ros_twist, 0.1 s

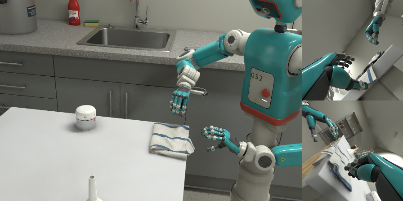R 356 -87 964, 48 29 -83, 63 55 55, 0, tips 10 36 80, 17 31 82, 3 28 79, -8 32 80, -18 33 72. L 357 38 933, 61 -71 -35, -23 27 -94, 51, tips 9 -1 83, 15 -61 83, 3 -61 82, -9 -61 80, -18 -60 72. Camera 996 592 1452, -55 -71 -43, -80 60 4

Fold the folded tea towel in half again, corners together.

right_twist: {linear: {x: 0.000, y: 0.000, z: 0.000}, angular: {x: 0.00, y: 0.00, z: 0.00}}
right_gripper: {position: 0.000}
right_thumb: {thumb_x: 0.002, thumb_y: -0.019, thumb_z: 0.007}
right_index: {index_x: 0.005, index_y: 0.010, index_z: 0.012}
right_middle: {middle_x: 0.000, middle_y: 0.000, middle_z: 0.000}
right_ring: {ring_x: 0.000, ring_y: 0.000, ring_z: 0.000}
right_little: {little_x: 0.000, little_y: 0.000, little_z: 0.000}
left_twist: {linear: {x: 0.033, y: -0.028, z: -0.075}, angular: {x: -0.30, y: -0.22, z: 0.03}}
left_gripper: {position: 0.050}
left_thumb: {thumb_x: 0.000, thumb_y: 0.000, thumb_z: 0.000}
left_index: {index_x: -0.011, index_y: 0.011, index_z: -0.001}
left_middle: {middle_x: 0.000, middle_y: 0.000, middle_z: 0.000}
left_ring: {ring_x: 0.000, ring_y: 0.000, ring_z: 0.000}
left_little: {little_x: 0.000, little_y: 0.000, little_z: 0.000}
